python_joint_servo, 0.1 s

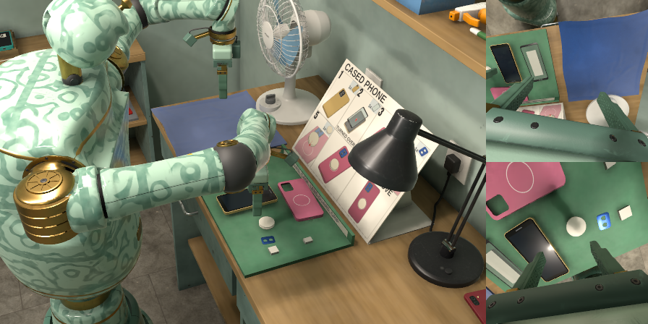R joints 100 -13 -112 73 123 -83 104, 416 122 71, 0 -1 -100, 7 -100 1, 77. L joints 63 87 -39 125 147 -132 87, 340 400 238, 0 0 -100, 0 100 0, 110. Torso joints 342. Base. Camera 365 -1019 1045, 2 80 -60, 100 -2 0
right.servo_j([1.738, -0.230, -1.951, 1.278, 2.152, -1.443, 1.810])
right.gripper.move(0.077)
left.servo_j([1.094, 1.512, -0.687, 2.186, 2.561, -2.307, 1.523])
left.gripper.move(0.110)
torso.move(0.342)
base.move(0.000, 0.000, 0.000)

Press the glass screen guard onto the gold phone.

base.move(0.000, 0.000, 0.002)
